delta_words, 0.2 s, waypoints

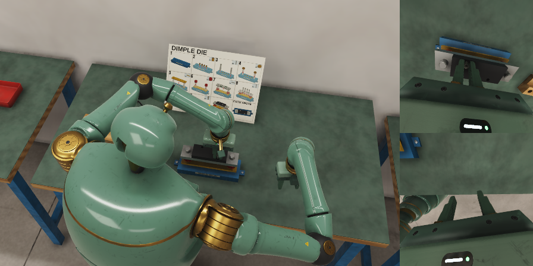R 314 1181 677, 0 100 0, 100 0 3, 49. L 73 1218 829, 0 100 0, -98 0 20, 12. Base. Camera 1352, 0 79 61, 100 0 0

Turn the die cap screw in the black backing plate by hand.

R right 0 L right 0 tipnear 1 cw 27 close 3 B500500500
